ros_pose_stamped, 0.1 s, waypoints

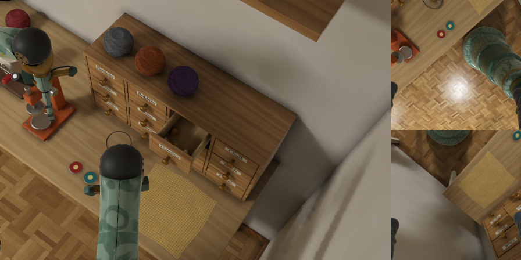R 354 59 556, 0 0 -100, 0 100 0, 83, tips 0 -50 96, 0 49 97. L 223 329 529, 0 0 -100, 0 -100 0, 83, tips 0 50 96, 0 -49 97. Camera 355 -226 1361, 17 45 -87, 98 -19 9
right_pose: {position: {x: 0.3537, y: 0.0588, z: 0.5559}, orientation: {x: 0.000, y: -1.000, z: 0.001, w: 0.000}}
right_gripper: {position: 0.0832}
right_thumb: {thumb_x: 0.0000, thumb_y: -0.0495, thumb_z: 0.0964}
right_index: {index_x: 0.0000, index_y: 0.0490, index_z: 0.0969}
left_pose: {position: {x: 0.2229, y: 0.3291, z: 0.5289}, orientation: {x: 1.000, y: 0.000, z: -0.001, w: 0.000}}
left_gripper: {position: 0.0832}
left_thumb: {thumb_x: 0.0000, thumb_y: 0.0496, thumb_z: 0.0964}
left_index: {index_x: 0.0000, index_y: -0.0493, index_z: 0.0967}

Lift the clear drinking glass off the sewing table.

right_pose: {position: {x: 0.3540, y: 0.0591, z: 0.5464}, orientation: {x: 0.000, y: -1.000, z: 0.001, w: 0.000}}
left_pose: {position: {x: 0.2230, y: 0.3295, z: 0.5192}, orientation: {x: 1.000, y: 0.000, z: -0.001, w: 0.000}}
